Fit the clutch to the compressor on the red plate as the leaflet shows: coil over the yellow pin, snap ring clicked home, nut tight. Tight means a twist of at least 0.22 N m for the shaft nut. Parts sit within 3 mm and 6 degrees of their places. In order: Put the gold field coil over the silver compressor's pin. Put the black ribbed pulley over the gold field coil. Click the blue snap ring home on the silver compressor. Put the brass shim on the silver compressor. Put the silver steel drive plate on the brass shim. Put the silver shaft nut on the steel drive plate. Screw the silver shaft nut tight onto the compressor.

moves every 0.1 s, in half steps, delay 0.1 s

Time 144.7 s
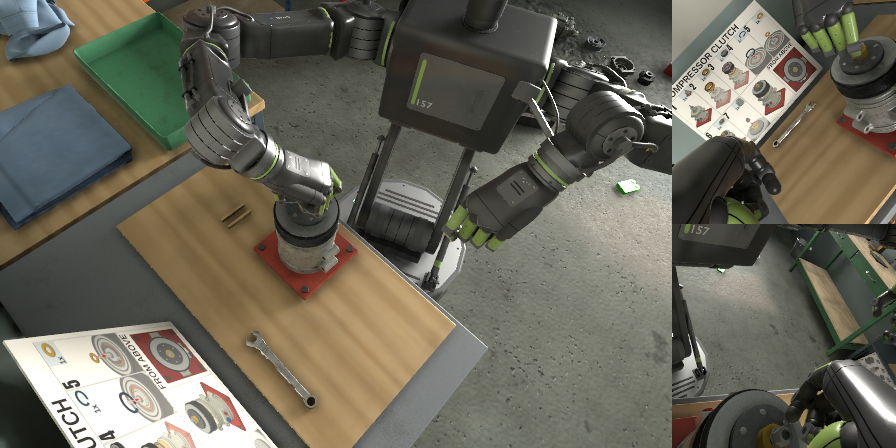C559 R499653347500600500599500512012t517528607i517566608m506544574r490540566l479539559e455625409 L560642330500600500588500547021t516478606i517428608m506456574r490460566l479461559e656613341

R502498504500502500500i500495500
R502498504500504500500t500501500i500495500
Rt500501500
R500498500500502500500t500503500i500499500
R500498500500510500500t500504500
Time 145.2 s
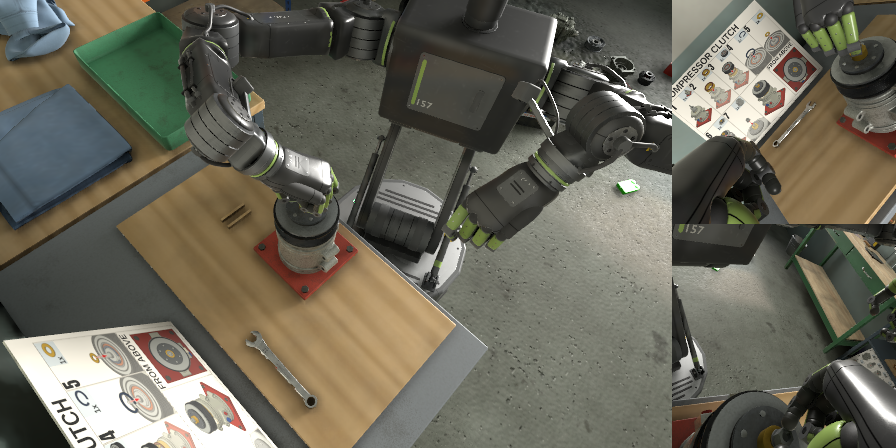C559 R499653347500600500600500509005t517532607i518560608m506544574r490540566l479539559e455625410 L560642330500600500588500547021t516478606i517428608m506456574r490460566l479461559e656613341

R499500501500546500500e481494539
R497500503501584501500t500503500
R496498504501604501500t501505496i501492496m500500499r500500499l500500499
R497498506500610500500t502512492i503485491m500500497r500500497l501500497e477480585
R499498504500606500500t503517488i504480487
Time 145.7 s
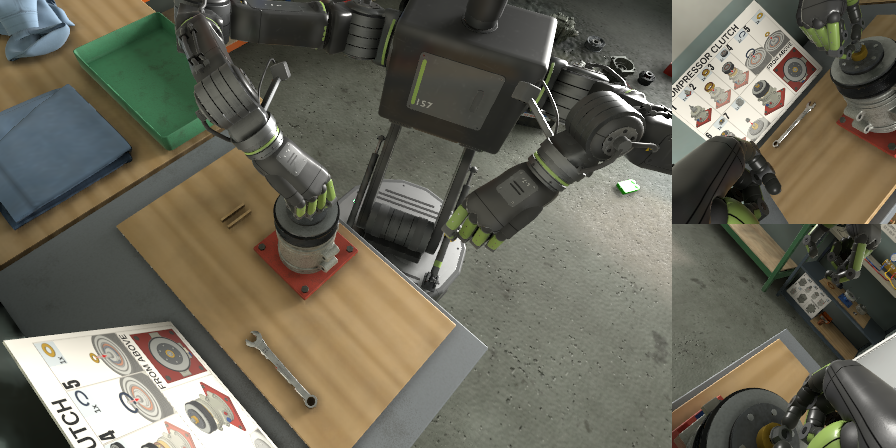C559 R499653347499600501586501448001t517536606i518560608m506544573r490540566l478539559e450623422 L560642330500600500588500547021t516478606i517428608m506456574r490460566l479461559e656613341

R502498504501600499500t503516490m500500497r500500497e498464552
R502496504501594499500t503517490i504481488m500500497r500500497l501501497
R503498503500592500500m500500497
R504498504501592501500m500500497r500500497e523448499
R504498504501596501500m500500497r500500497l500500498
